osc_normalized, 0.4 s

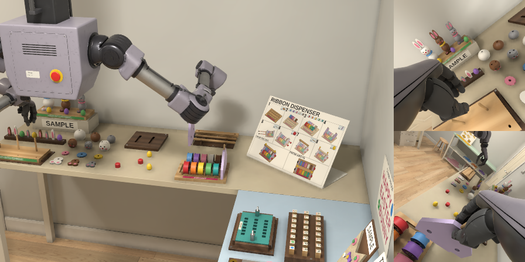R 395 -407 1016, 0 2 -100, -12 99 2, 4, tips 14 37 124, 21 56 126, 5 56 125, -12 43 56, -28 40 50. L 312 323 975, 0 0 -100, -100 0 0, 20, tips 15 -30 125, 22 -65 126, 5 -64 125, -11 -40 67, -27 -37 59. Base. Camera -1583 -865 1849, 90 19 -40, 21 -98 0

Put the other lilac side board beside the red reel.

[-0.033, -0.058, 0.018, 0.000, 0.000, 0.000, 1.00, 0.000, 0.000, 0.000, 0.000, 0.000, 0.000, 0.000, 0.000, 0.000, 0.000, 0.000, 0.000, 0.000, 0.000, 0.000, 0.000, 0.000, 0.000, 0.000, 0.000, 0.000, 0.58, 0.000, 0.000, 0.000, 0.000, 0.000, 0.000, 0.000, 0.000, 0.000, 0.000, 0.000, 0.000, 0.000, 0.000, 0.000, 0.000, 0.000, 0.000]
